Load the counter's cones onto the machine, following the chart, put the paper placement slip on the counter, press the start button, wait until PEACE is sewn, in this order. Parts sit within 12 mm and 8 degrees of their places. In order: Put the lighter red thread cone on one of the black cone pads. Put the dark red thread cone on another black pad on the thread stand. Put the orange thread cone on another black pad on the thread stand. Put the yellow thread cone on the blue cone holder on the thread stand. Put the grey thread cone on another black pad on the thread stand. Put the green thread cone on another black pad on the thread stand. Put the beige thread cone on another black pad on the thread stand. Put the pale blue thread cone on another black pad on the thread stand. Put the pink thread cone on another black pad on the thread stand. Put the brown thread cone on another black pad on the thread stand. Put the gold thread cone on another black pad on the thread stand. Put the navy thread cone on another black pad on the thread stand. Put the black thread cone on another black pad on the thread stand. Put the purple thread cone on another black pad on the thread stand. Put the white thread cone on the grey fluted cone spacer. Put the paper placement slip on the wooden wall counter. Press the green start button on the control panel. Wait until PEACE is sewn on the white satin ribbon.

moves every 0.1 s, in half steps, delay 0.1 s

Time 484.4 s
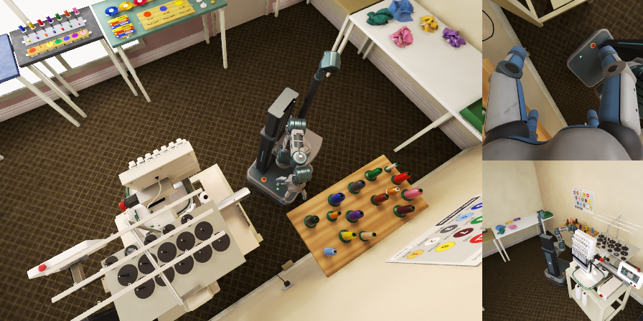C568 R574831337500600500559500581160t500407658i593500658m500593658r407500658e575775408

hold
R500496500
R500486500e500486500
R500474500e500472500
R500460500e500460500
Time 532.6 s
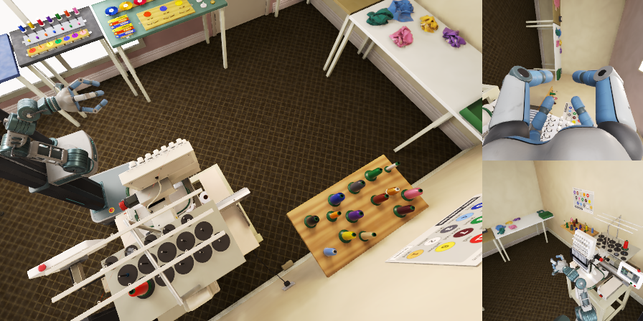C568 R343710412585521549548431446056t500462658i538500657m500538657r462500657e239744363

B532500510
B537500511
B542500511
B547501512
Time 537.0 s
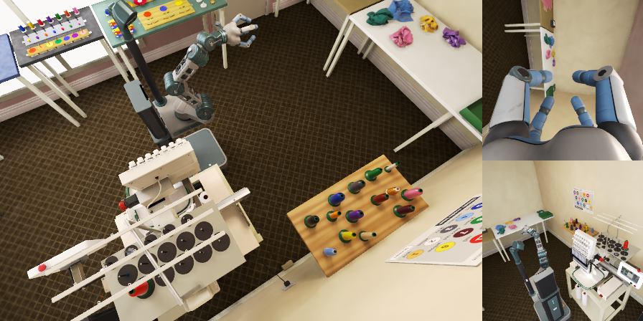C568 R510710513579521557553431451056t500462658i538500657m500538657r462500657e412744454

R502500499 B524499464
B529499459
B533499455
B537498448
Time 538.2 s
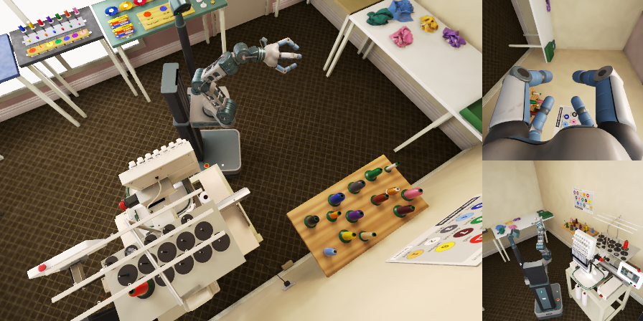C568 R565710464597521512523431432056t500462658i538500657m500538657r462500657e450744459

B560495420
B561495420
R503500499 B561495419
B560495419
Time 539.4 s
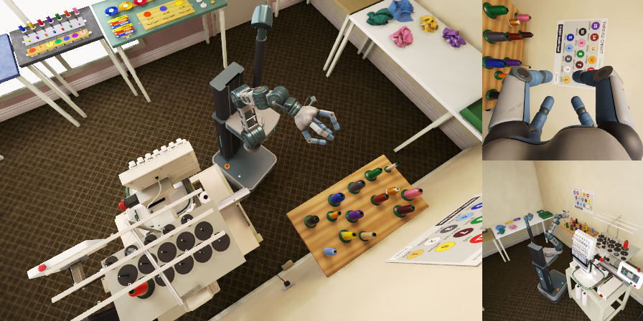C568 R589710358579521443471431434056t500462658i538500657m500538657r462500657e502744433

B544496442
B541497446
B537497453
B533498459
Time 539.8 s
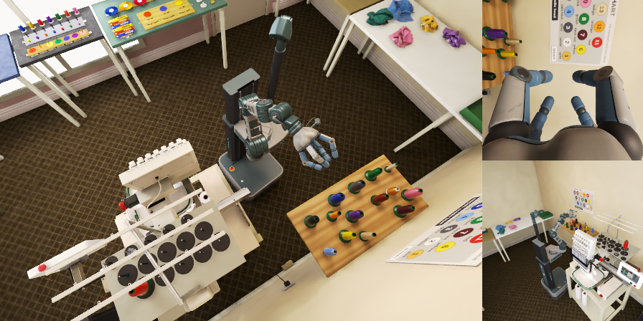C568 R582710330567521428458431441056t500462658i538500657m500538657r462500657e511744420

R501500502 B529498465
B525498472
B520499477
B516499485
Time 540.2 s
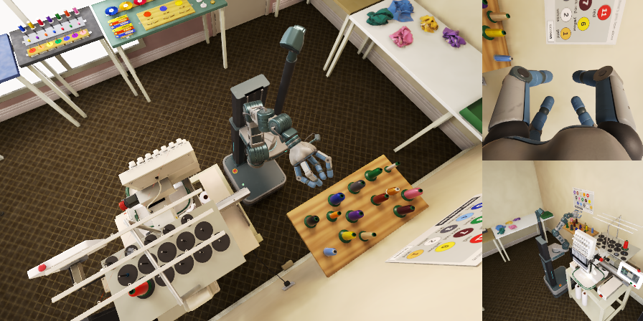C568 R574710312557521420451431447056t500462658i538500657m500538657r462500657e515744411

R499498503 B511499489
B506499493
B504499497
B512499498
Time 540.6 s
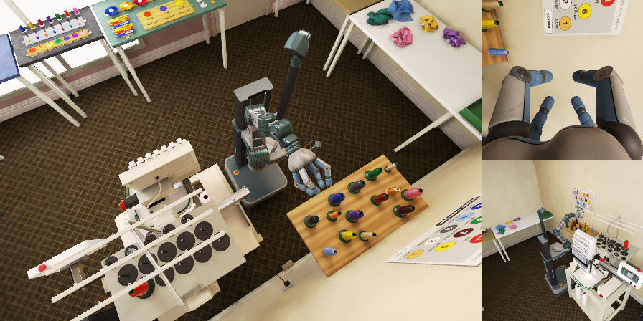C568 R573710306554521418449431449056t500462658i538500657m500538657r462500657e517744407

B527499500
R505504492 B541500506
B549500512
B549501512
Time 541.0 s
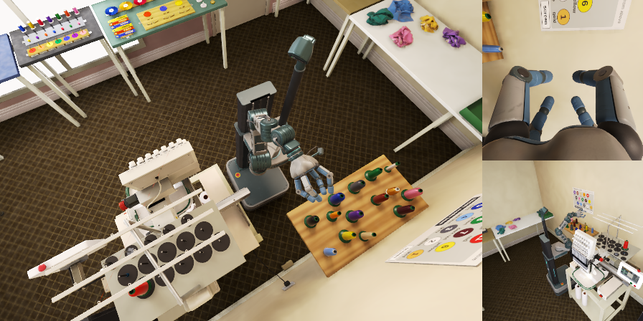C568 R575710296552521417448431450056t500462658i538500657m500538657r462500657e522744398

B543501512
B531501511
B515501508
hold
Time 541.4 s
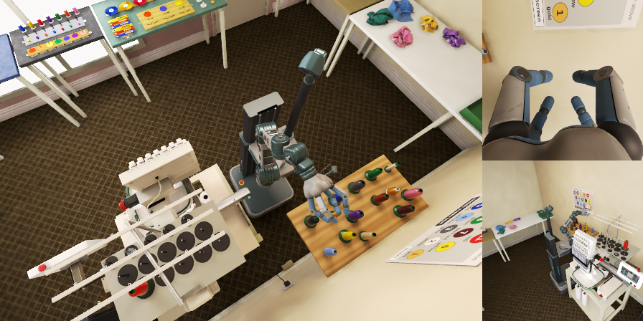C568 R586711279553521418449431449056t500462658i538500657m500538657r462500657e531744381

hold
hold
hold
hold
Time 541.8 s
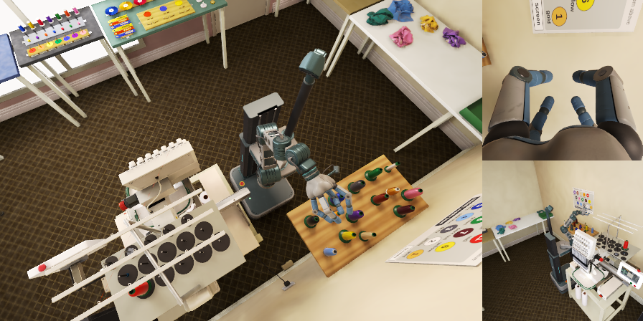C568 R587710280555521419450431448056t500462658i538500657m500538657r462500657e531744380

hold
hold
hold
hold
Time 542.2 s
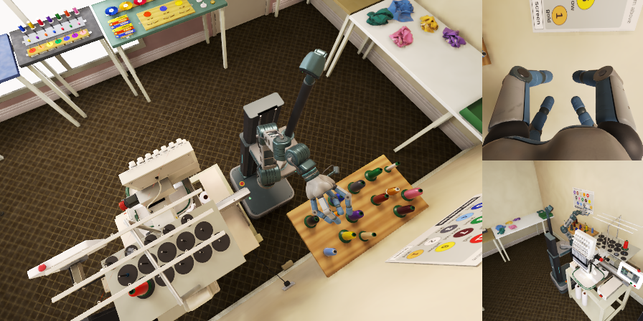C568 R587710280554521419449431448056t500462658i538500657m500538657r462500657e531744380

R508504497t500496500i504500500m500504500r496500500 B500500500
R518508496t500490500i510500500m500510500r490500500
R534512490
R546516488m500506500
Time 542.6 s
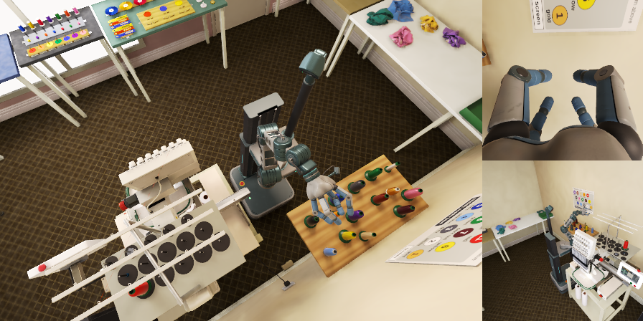C568 R588711279554521419449431448064t500459658i541500657m500541657r459500657e532745380

R570524480
R592532473500498500500
R611540471502494503500
R619544471505494504500
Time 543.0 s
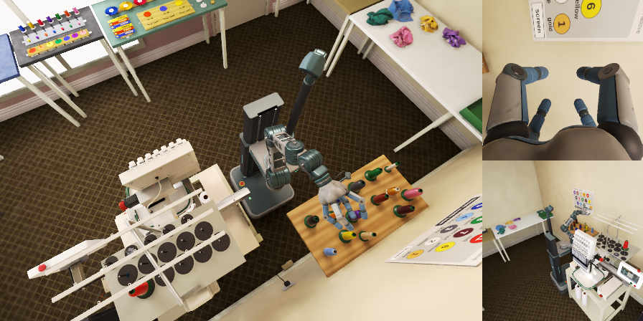C568 R602716275555521419450431448075t500453658i547500657m500547657r453500657e543746379

R623546475505494504500
R627550480505494504500
R626552487507496503500
R626552494507500503500
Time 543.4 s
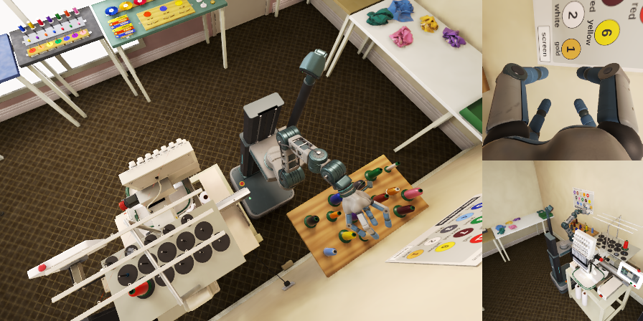C568 R628726269558526423455431443075t500452658i547500657m500547657r453500657e558743374

R629554502505502504500
R628556509505506504500
R624558517504510502500
R624560524501512502500
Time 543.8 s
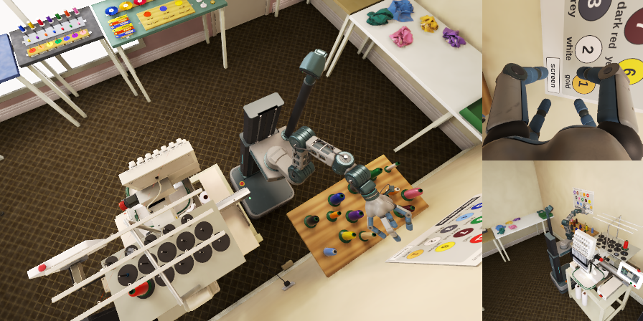C568 R655737269556531423456433441075t500452658i547500657m500547657r452500657e573739371

R622562533501514502500
R618562537500516500500
R612564543499518498500
R607564547496518498500
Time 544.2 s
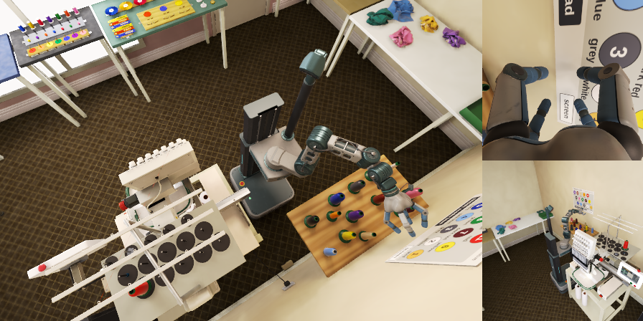C568 R680750275548533419451433444075t500452658i547500657m500547657r452500657e592737370

R601566548494516499500
R592566549493516497500
R586568550491514496500
R583570554488514496500
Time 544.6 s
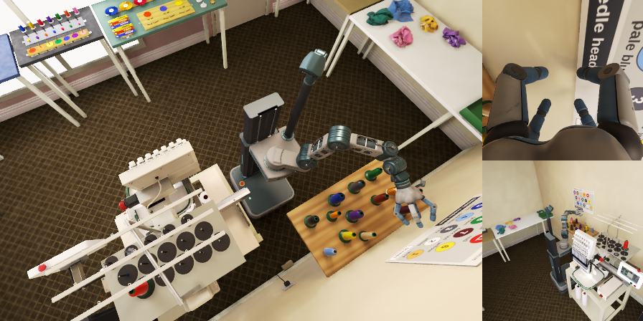C568 R700764285538530412444432452075t500452658i547500657m500547657r452500657e616740373

R581576558487514494500
R578580560484512493500
R565576556482510494500
R553566547485508495500
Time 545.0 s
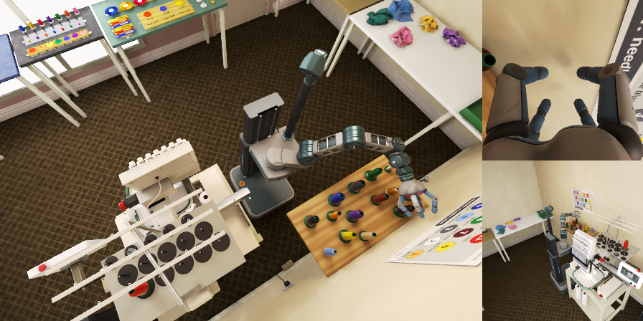C568 R717780296530520407437431464075t500452658i547500657m500547657r452500657e639752380

R538550535489504497500
R525534525492502498500
R509516511
hold
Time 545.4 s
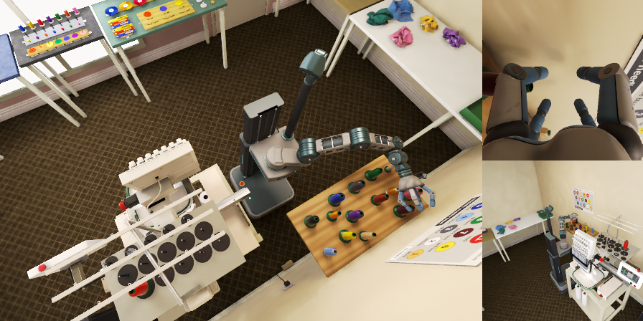C568 R726790304527511404434430473075t500452658i547500657m500547657r452500657e652765386

hold
R500500500
hold
R500508500
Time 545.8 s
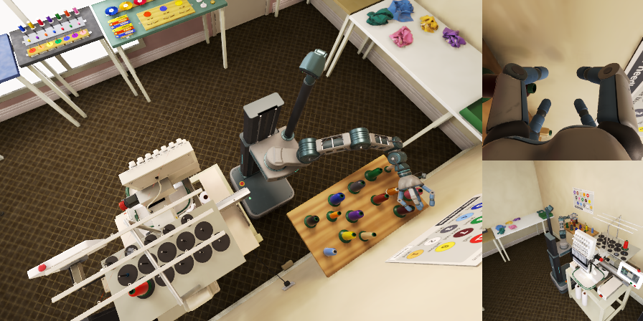C568 R726791305527511404434430474075t500452658i547500657m500547657r452500657e653766386

R500520500
R500534500
R500544500
R498546501
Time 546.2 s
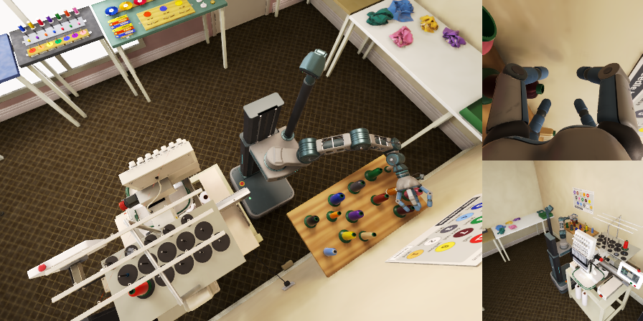C568 R726796305527511404434430474075t500452658i547500657m500547657r452500657e654768386

R500542500
R500534500500498500500
R499524498
R499514498500500500500
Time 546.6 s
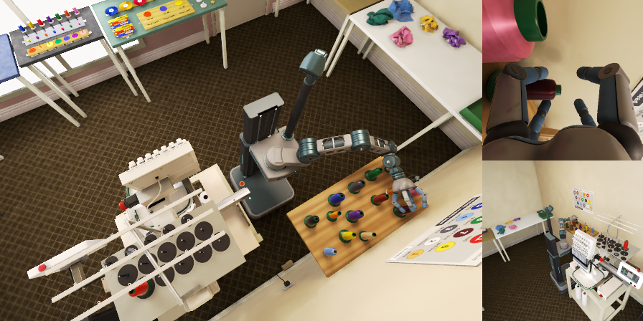C568 R726804305527511404434430473075t500452658i547500657m500547657r452500657e656771386

Rt500512500i488500500m500488500r512500500
hold
Rt500513500i488500500m500488500r512500500
Rt500503500i488500500m500488500r501500500
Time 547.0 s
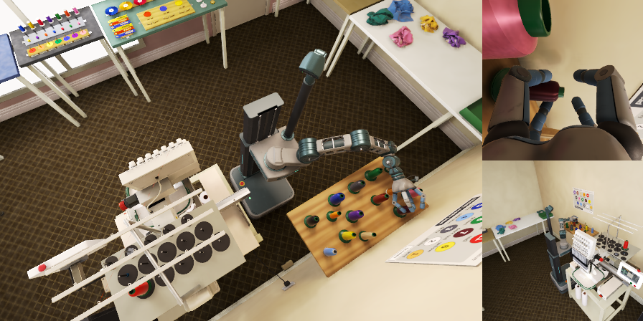C568 R726805305528513405435430472057t500461658i538500657m500538657r460500658e655770386

Rt500503498i498500499m500498499r505500498
Rt500507497i493500497m500493497r513500496
Rt500512495i489500494m500489494r520500493
Rt500513496i487500494m500487494r521500493
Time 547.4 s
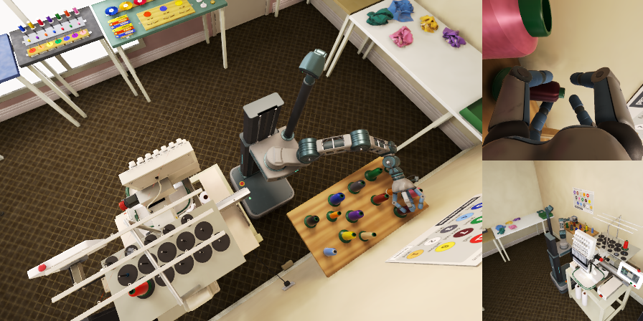C568 R726805305528513405435430472050t500463657i532500656m500531656r461500658e655770386

Ri491500496m500491496
Ri496500499
Ri499500500m500499500
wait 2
R501498502
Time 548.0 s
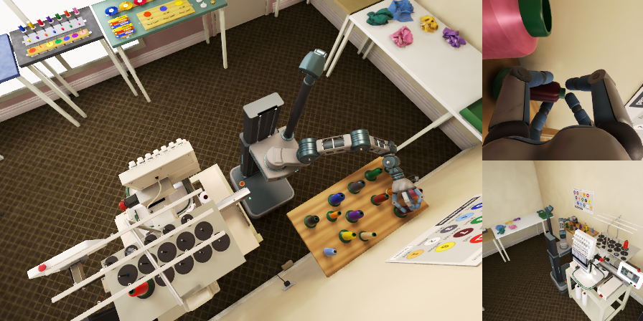C568 R726805305528513405435430471037t500464657i520500651m500520651r462500657e655770386

R501488502
R501472502
R501456502
R498438501
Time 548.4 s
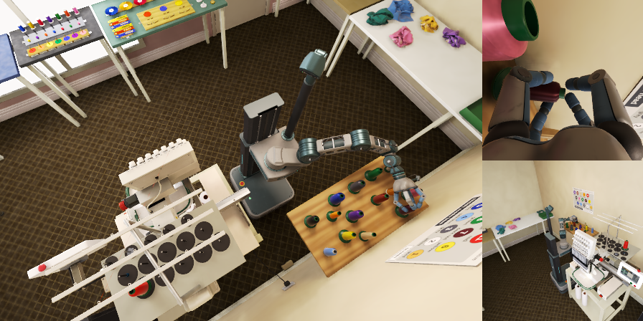C568 R726801305528511405434430473037t500464657i520500651m500520651r462500657e655770386

R499426498
R499418498
R499414498
R500416500
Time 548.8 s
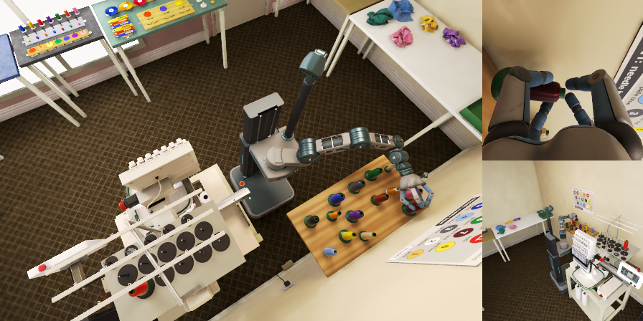C568 R726786305527511404434430473037t500464657i520500651m500520651r462500657e652765386

R500426500
R500444500
R497460499
R500478500
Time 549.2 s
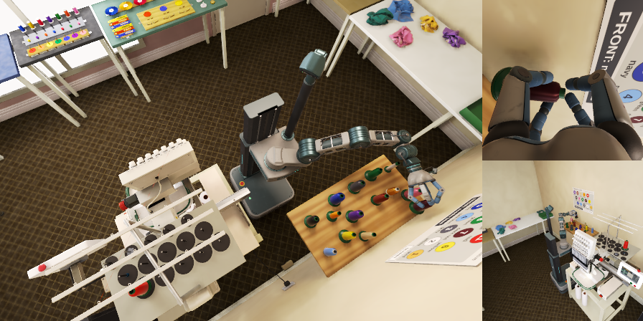C568 R726772305527511404434430473037t500464657i520500651m500520651r462500657e650762386

R500492500
hold
hold
R492496495
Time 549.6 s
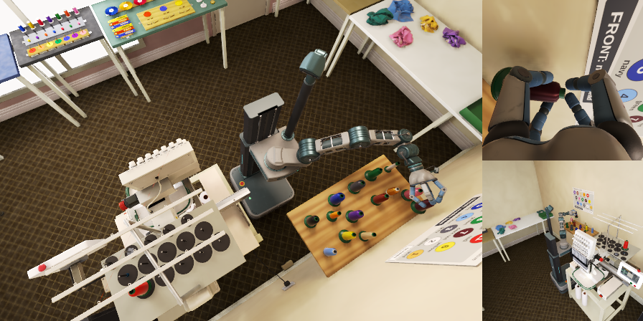C568 R726770305527511404434430473037t500464657i520500651m500520651r462500657e650762386

R484492489
R467480478503498501500t500511497r520501493
R450470465507498503500r520501493
R431458449509496504500r520501493
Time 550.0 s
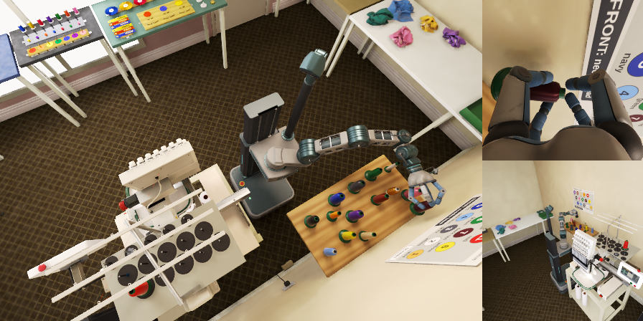C568 R722767302528512405435430472037t500464657i520500651m500520651r462500657e646758384

R416452437511496503500r520501493
R408450432510496501500r520501493
R407452433508494502500r520501493
R408456435507494503500r520502493
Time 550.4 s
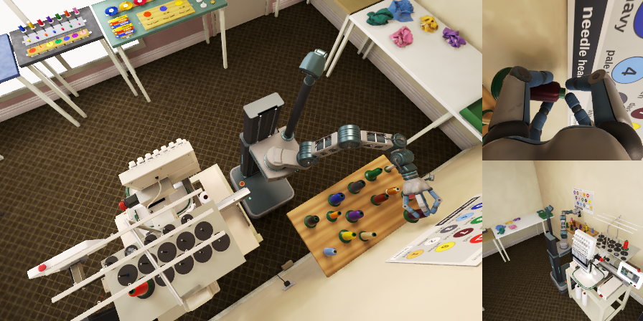C568 R705758289531518407437431466037t500464657i520500651m500520651r462500657e628744377

R406458436507494503500r520502493
R404460440506494501500r520502493
R402464441503494501500r520502493
R400466442503494501500r520502493
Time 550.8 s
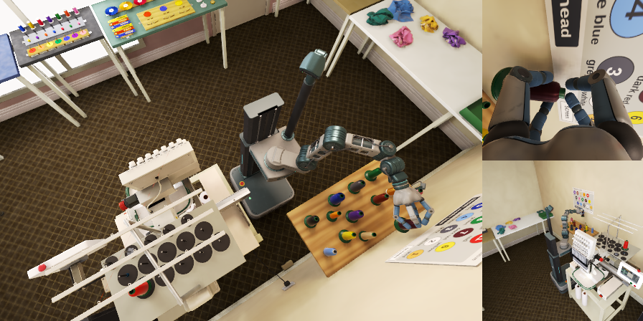C568 R685749276534522409439431460037t500464657i520500651m500520651r462500657e607738371

R397468444500492500500r520502493
R391470446500492500500r520502493
R385470447500494500500r520502493e419506506
R383472448499494498500r520502493
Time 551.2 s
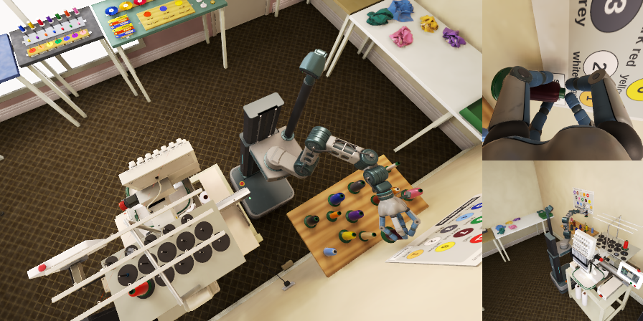C568 R662743264539522411442431457037t500464657i520500651m500520651r462500657e588737369

R380474452496496498500r520502493
R375476455496496498500r520502493
R374478461496496498500r520502493
R373478463496498498500r520502493
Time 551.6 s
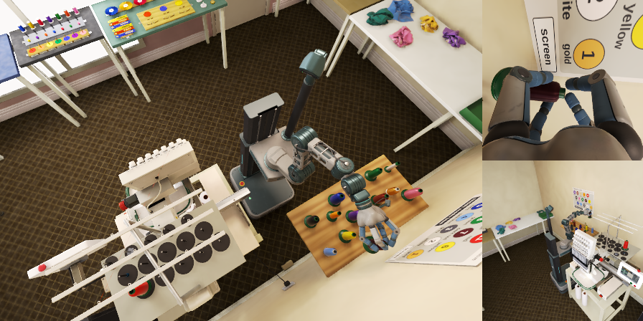C568 R637738254542520411442431457037t500464657i520500651m500520651r462500657e573739371

R373482466496498498500r520502493
R371484467494498499500r520502493
R369486471494500499500r520502493
R368488474494500499500r520502493
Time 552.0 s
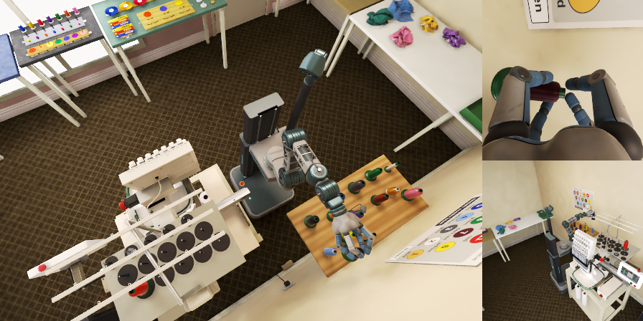C568 R610734247543516411441430459037t500464657i520500651m500520651r462500657e562741372

R373490478495500496500r520502493
R386492479495500496500r520502493
R405494484496500498500r520502493
R432496489497500499500r520502493
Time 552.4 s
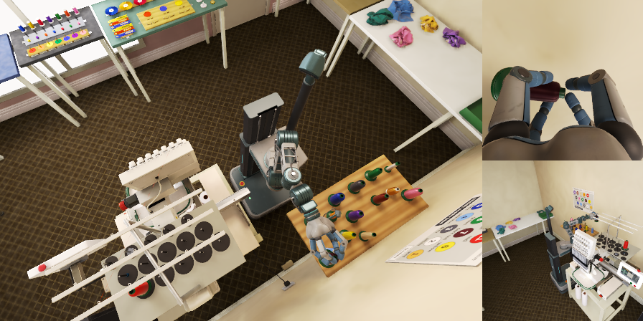C568 R585732243543512411440430462037t500464657i520500651m500520651r462500657e553741370

R453496492497500499500r520502493
R476498496r520502493
R492500498r520502493
R500500500r520502492
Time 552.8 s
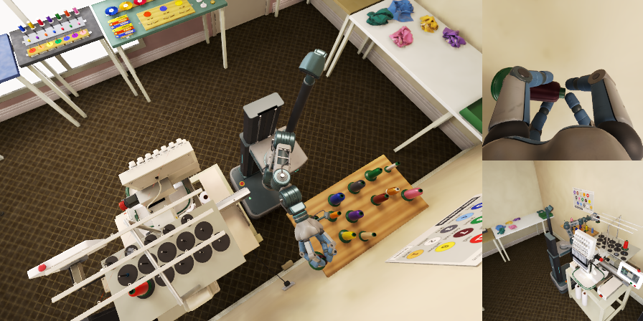C568 R576731242544510411440430463037t500464657i520500651m500520651r462500657e549740368

Rr520502492
Rr520502493
Rr520502493 B504500500
Rr520502493 B516500500
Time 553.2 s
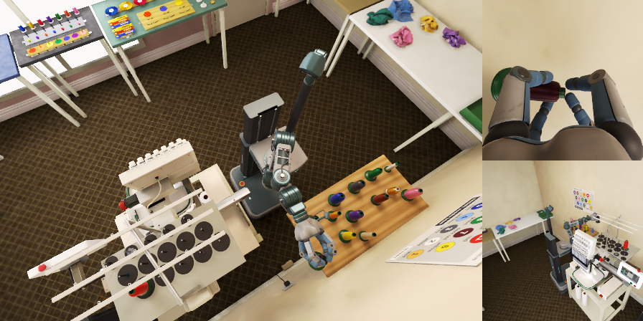C568 R576731242543510411440430463037t500464657i520500651m500520651r462500657e549740368

Rr520502493 B530500500
Rr520502493 B534500500
Rr520502493 B527500500
Rr520502493
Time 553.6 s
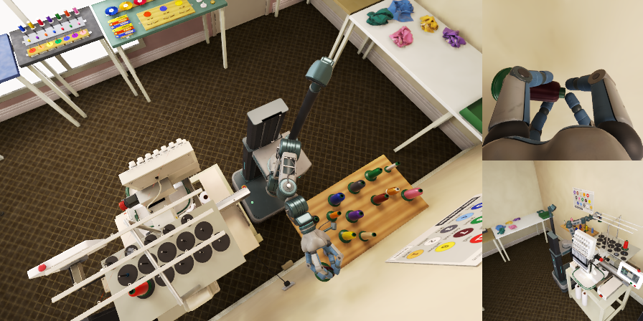C568 R582732230543511411440430462037t500464657i520500651m500520651r462500657e554740358

Rr520502493
Rr520502493
Rr520502493
Rr520502493
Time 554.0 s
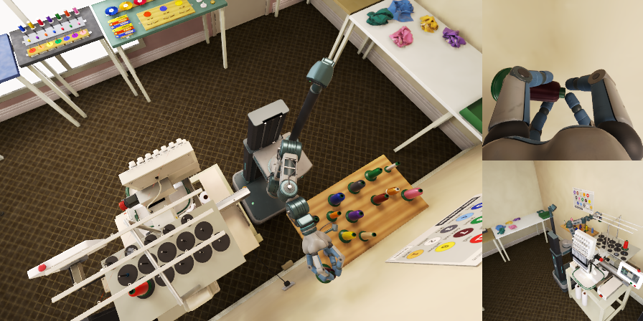C568 R582731230543510410439430463037t500464657i520500651m500520651r462500657e555740356

Rr520502493
Rr520502493
Rr520502493
Rr520502493
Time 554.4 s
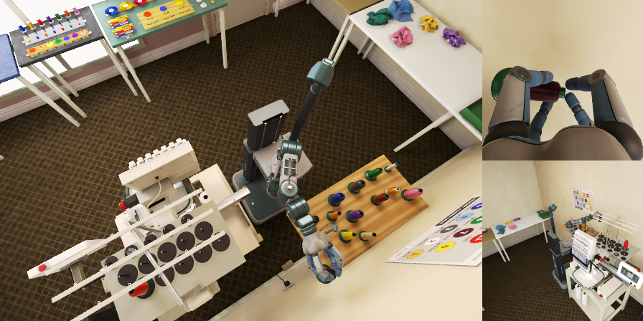C568 R582731230543510410440430463037t500464657i520500651m500520651r462500657e555740356

Rr520502493
Rr520502493
R490496499500502500500r520502493
R476492499500508500500r520502493
R451486497503514501500r520502493
R430482494503520501500r520502493
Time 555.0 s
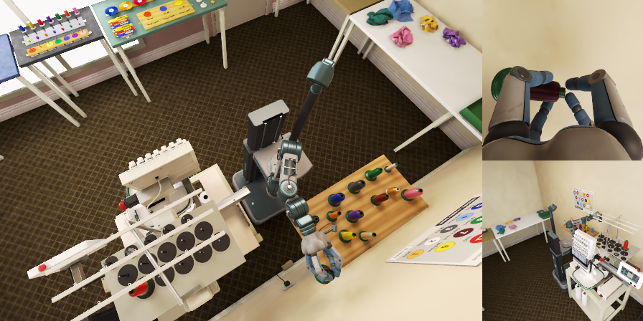C568 R580731230541510409439430464037t500464657i520500651m500520651r462500657e555740356

R405476491503526501500r520502493
R387472493501532502500r520502493
R376468495501534502500r520502493
R374470494501534502500r520502493
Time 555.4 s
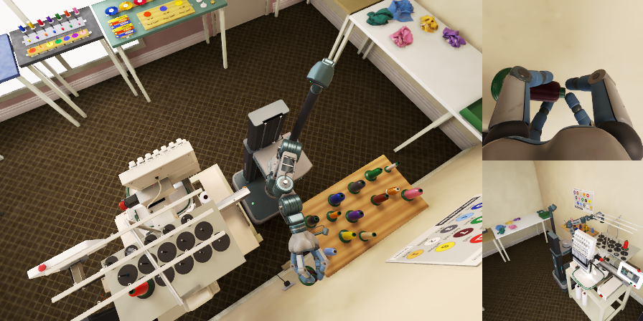C568 R561726228524512404434430474037t500464657i520500651m500520651r462500657e555740356

R372472495500536500500r520502493
R371472498500536500500r520502493
R373472501498534501500r520502493
R371474505499534503500r520502493
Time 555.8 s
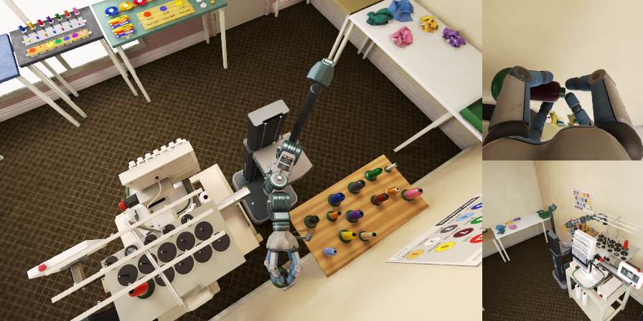C568 R537721227503513401430430489037t500464657i520500651m500520651r462500657e554739353

R372474507500534500500r520502493
R373476508500532500500r520502493
R372476509498532501500r520502493
R370478511498532501500r520502493
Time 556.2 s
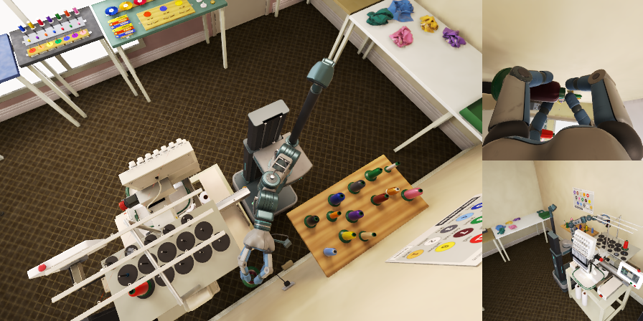C568 R506715228476513404430429508037t500464657i520500651m500520651r462500657e551738348

R374478513497532502500r520502493
R373480516498532504500r520502493
R375482515498532504500r520502493
R381484513497530502500r520502493
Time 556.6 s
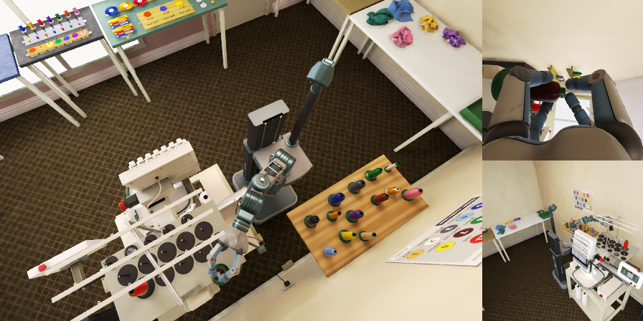C568 R478710231455512412435428524037t500464657i520500651m500520651r462500657e544737340

R387488512497528502500r520502493
R388490513496526505500r520502493
R388494513494526506500r520502493
R389498511494526506500r520502493
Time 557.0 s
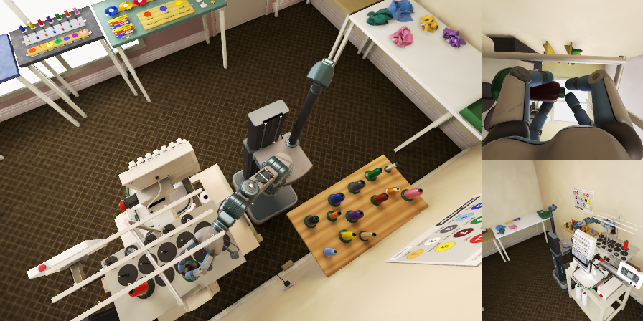C568 R452708234438509422442428538037t500464657i520500651m500520651r463500657e535738331

R389500511494526506500r520502493
R386504510494528509500r520502493
R390508512494526509500r520502493
R400512510494524509500r520502493
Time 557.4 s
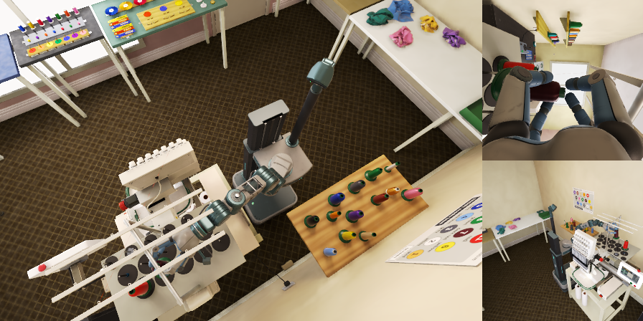C568 R428707237424504436454427550037t500464657i520500651m500520651r463500657e523742321

R422512511494520509500r520502493
R446510508495514508500r520502493
R470504505498508504500r520502493
Rr520502493
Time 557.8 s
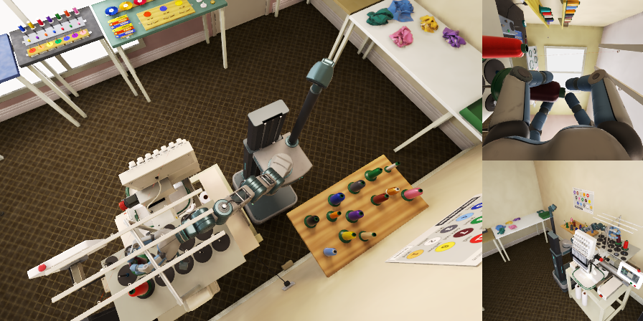C568 R410710239415497447466427559037t500464657i520500651m500520651r463500657e512750313

Rr520502493
Rr520502493
Rr520502493
Rr520502493
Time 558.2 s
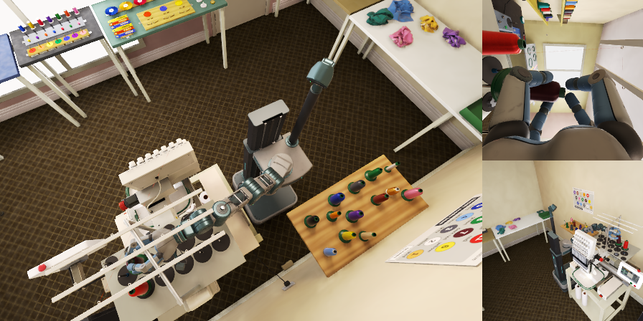C568 R409710240414497448467427559037t500463657i520500651m500520651r463500657e511751312

Rr520502493
R503500501499500503500r520502493
R508502502r520502493
R511506503r520502493
R508510502r520502493
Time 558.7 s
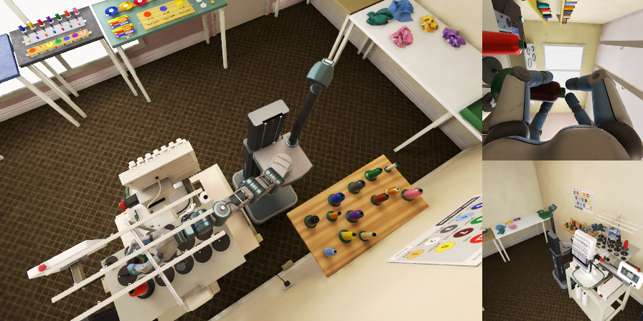C568 R409711240415496448467427560037t500463657i520500651m500520651r463500657e513750313

R500518500502500499500r520502493
R496526498r520502493
R493530497504500495500r520502493
R492530495504500491500r520502493
